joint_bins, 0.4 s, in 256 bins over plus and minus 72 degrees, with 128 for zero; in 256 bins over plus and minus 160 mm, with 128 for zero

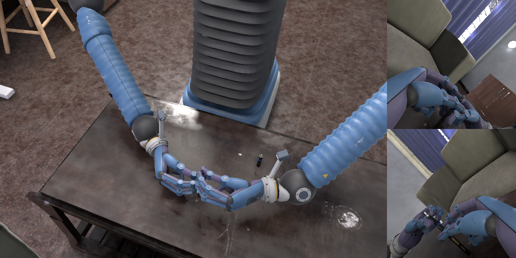R joints 56 24 -85 73 63 21 81, 793 118 77, 3 100 -4, 100 -3 0, 7, tips 15 31 144, 24 53 143, 6 53 142, -9 36 57. L joints 71 40 -103 71 36 43 121, 797 130 117, -19 -98 -3, -98 19 0, 6, tips 15 -30 145, 24 -51 142, 7 -51 142, -9 -35 58. Torso joints 225. Camera 1203 262 807, -59 -23 -77, -37 93 0

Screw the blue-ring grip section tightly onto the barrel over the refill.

128 128 128 128 128 128 128 0 127 128 128 128 128 128 127 128 129 128 128 128 135 109 114 94 107 172 151 0 128 128 128 128 128 128 128 128 128 128 128 128 128
